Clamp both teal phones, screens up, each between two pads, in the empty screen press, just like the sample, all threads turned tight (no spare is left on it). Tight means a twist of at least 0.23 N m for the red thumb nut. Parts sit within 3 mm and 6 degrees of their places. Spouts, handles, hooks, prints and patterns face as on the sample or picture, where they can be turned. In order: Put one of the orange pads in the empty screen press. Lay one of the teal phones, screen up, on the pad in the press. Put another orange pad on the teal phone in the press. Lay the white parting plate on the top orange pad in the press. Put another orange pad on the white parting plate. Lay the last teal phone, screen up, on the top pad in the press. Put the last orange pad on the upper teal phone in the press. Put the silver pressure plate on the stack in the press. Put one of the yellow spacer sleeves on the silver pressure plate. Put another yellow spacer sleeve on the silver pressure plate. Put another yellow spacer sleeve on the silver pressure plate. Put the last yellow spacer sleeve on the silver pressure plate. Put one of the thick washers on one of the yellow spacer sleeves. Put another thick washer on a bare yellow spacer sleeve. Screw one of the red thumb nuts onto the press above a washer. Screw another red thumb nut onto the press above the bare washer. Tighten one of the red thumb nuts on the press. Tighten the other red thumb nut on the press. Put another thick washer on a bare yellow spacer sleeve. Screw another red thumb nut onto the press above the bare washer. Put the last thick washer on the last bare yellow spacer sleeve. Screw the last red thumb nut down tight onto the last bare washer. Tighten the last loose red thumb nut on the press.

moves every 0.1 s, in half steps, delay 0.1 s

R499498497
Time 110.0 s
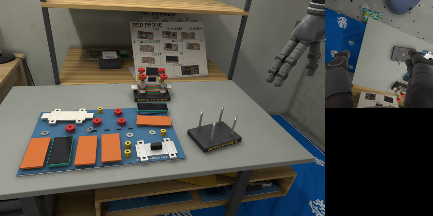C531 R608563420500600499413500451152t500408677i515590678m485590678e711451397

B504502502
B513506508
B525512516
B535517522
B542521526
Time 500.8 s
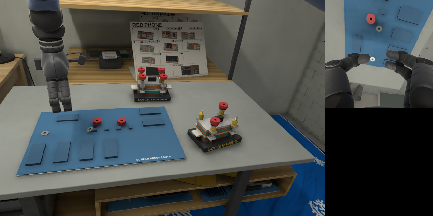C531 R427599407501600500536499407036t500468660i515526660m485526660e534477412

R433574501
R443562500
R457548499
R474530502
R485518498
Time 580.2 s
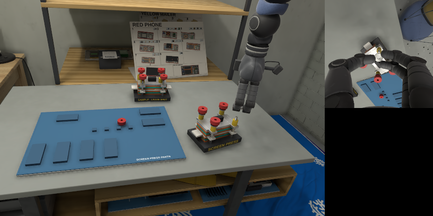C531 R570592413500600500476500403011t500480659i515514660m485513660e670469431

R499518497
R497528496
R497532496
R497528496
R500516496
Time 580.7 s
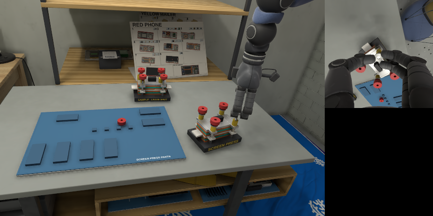C531 R570599413500600500476500403011t500480659i515514660m485513660e667472433

R500506496
hold
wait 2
R501498498
R500502500
R498506499
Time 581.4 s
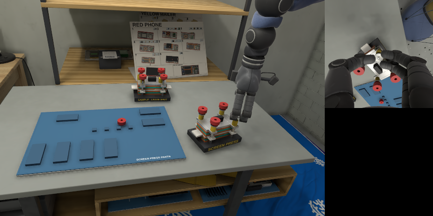C531 R570600413500600500476500403011t500480659i515514660m485513660e667473434

R499508497
R499508497
R499506497
R499506497e510524506
R499506497t500503499m500497498e512534507
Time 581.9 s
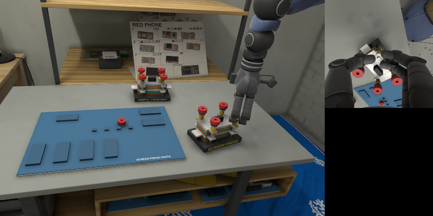C531 R570603413500600500476500403011t500480658i515514660m485513660e666475435

Re513530505
R499500497
hold
hold
hold
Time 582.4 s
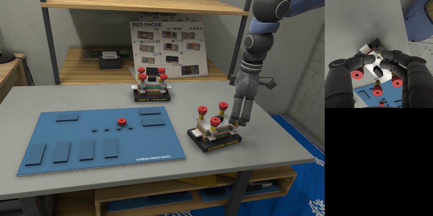C531 R570604413500600500476500403010t500480659i515514660m485513660e667479436

R501498498
hold
hold
R499498497
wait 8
R500498496
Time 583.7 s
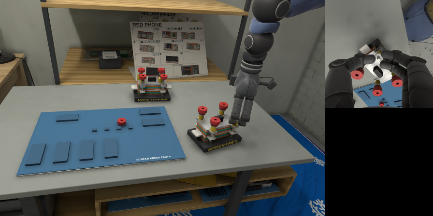C531 R570604413500600500476500403010t500480659i515514660m485513660e667479436

hold
hold
hold
R497498496
hold
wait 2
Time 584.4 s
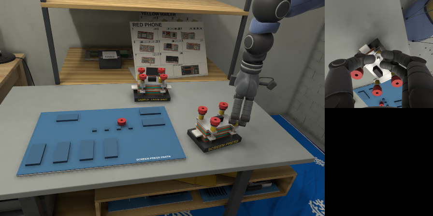C531 R570604413500600500476500403010t500480659i515514660m485513660e667479436

hold
hold
R499496497
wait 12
Rt500502499i500498499m500499499
Rt500501500i500499500m500499500
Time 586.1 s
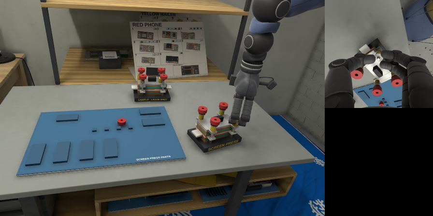C531 R570604413500600500476500403010t500480659i515514660m485513660e667479436

Rt500499500i500501500m500501500
Rt500497500i500503500m500503500
Rt500495500i500505500m500505500
Rt500493500i500510500m500511500
Rt500496499m500509500
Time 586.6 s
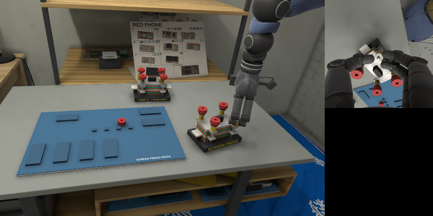C531 R570604413500600500476500403018t500477659i515517660m485517660e667479436

hold
hold
hold
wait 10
R499490497t500499500i500502500m500502500
R499480497t500497500i500503500m500503500
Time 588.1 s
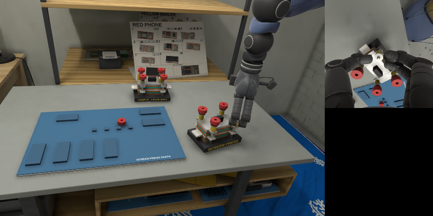C531 R570604413500600500476500403028t500474658i515524660m485524660e667479436

R499462497
R499450497
R500442496e522476485
R500440496e519472483
R499444497e517478486
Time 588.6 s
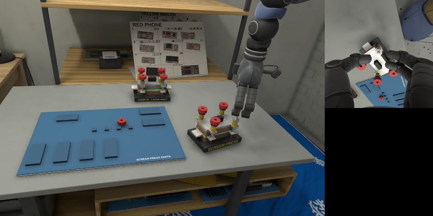C531 R570593413500600500476500403034t500471658i515527660m485527660e670475434

R499454497e513486489
R498468499e511490492
R498480499
R499488497
hold
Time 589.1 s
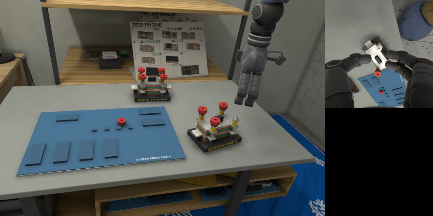C531 R570584413500600500476500403034t500471658i515527660m485527660e672470431

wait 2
Rt500498503i500503502m500503502
Rt500489511i500516512m500516512
Rt500463520i500539519m500539519
Rt500449516i500548515m500548515
Rt500454506i500541506m500541506
